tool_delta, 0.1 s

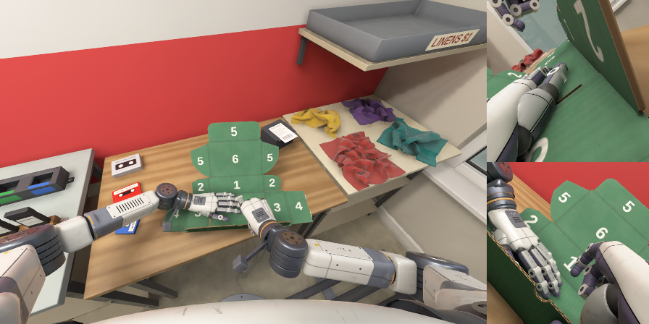R 8 571 257, -16 93 34, -40 -38 84, 39, tips 16 9 114, 15 83 114, 6 44 74, -10 40 66, -21 39 59. L -88 694 309, 45 89 -1, -89 45 1, 29, tips 54 -104 74, 27 -143 97, 4 -153 102, -18 -145 96, -40 -123 85. Base. Camera 1379, 0 76 65, 100 0 0

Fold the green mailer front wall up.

R488527509500500500496t498504498i499500500m500500500r500500500l500500499 L502506506497500500485t504501501i500504505m499506506r500501502l500500500 B500500500
